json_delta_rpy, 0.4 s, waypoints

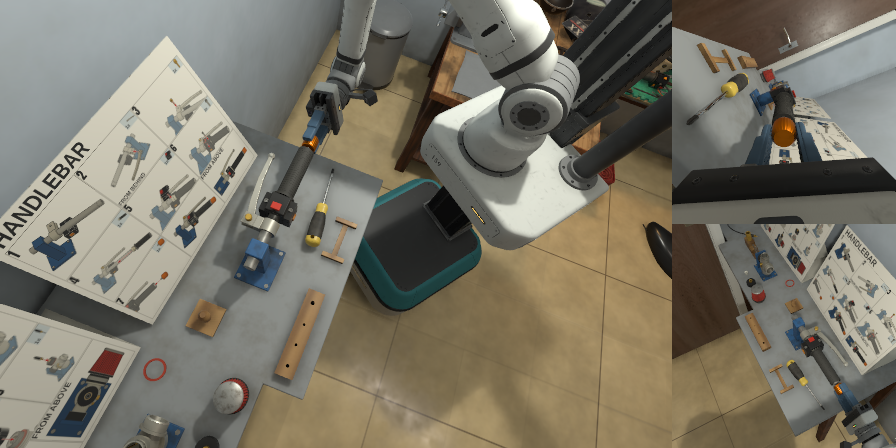R 420 -198 95, 80 60 -1, 18 -23 96, 30. Camera 685 174 745, -30 -26 -92, -85 52 13

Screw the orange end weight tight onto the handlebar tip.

{"arm": {"position": {"x": 0.2, "y": 2.8, "z": -1.3}, "rotation": {"roll": 49.4, "pitch": 30.4, "yaw": 14.3}, "grip": 0.21}}
